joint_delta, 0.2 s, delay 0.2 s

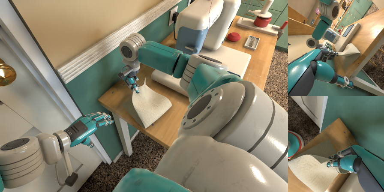R joints 27 58 -21 82 63 -88 9, 299 -325 849, -57 9 -82, 82 -6 -57, 0, tips 11 22 84, 17 32 83, 1 31 84, -9 30 81, -14 25 36. L joints 93 11 -122 99 19 5 60, 260 -130 900, -4 -40 -91, 10 91 -41, 63, tips 10 8 81, 14 -69 82, 3 -69 83, -8 -70 80, -19 -69 68. Torso joints 370. Head -55 52. Camera 82 -64 1253, 35 -50 -79, -82 -57 0

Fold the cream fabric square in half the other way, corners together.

R304639616723529579689500t501525491i495490495m502493496r500498499 L501500500499500501500500t500500500i500500500m500500500 E500499
